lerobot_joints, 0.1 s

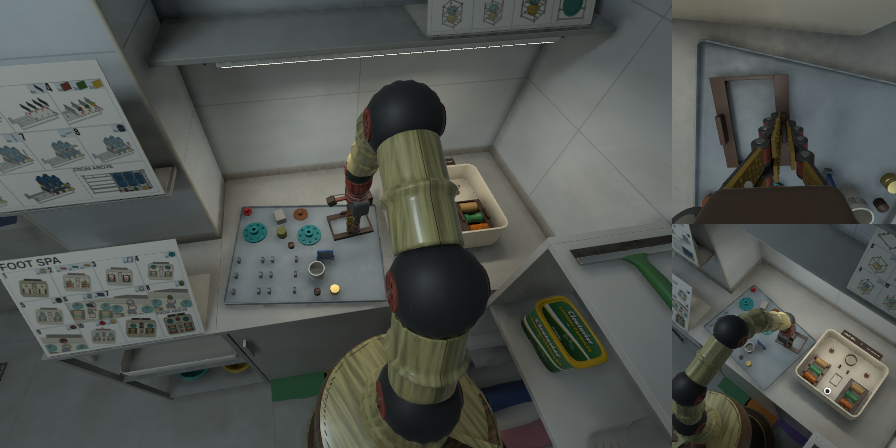R joints 26 22 38 88 1 32 80, 532 -241 861, 0 1 -100, -96 29 0, 7. Torso joints 255. Base. Camera 40 148 1738, 50 -32 -81, -54 -84 0
{"j1.pos": 26.0, "j2.pos": 22.1, "j3.pos": 37.7, "j4.pos": 88.1, "j5.pos": 0.9, "j6.pos": 31.9, "j7.pos": 79.9, "grip.pos": 5, "t1.pos": 255.0, "forward.pos": 0.0, "left.pos": 0.0, "turn_left.pos": 0.0}

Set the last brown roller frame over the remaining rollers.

{"j1.pos": 26.0, "j2.pos": 20.6, "j3.pos": 37.1, "j4.pos": 88.8, "j5.pos": 0.8, "j6.pos": 33.3, "j7.pos": 80.0, "grip.pos": 0, "t1.pos": 255.1, "forward.pos": 0.0, "left.pos": 0.0, "turn_left.pos": 0.0}
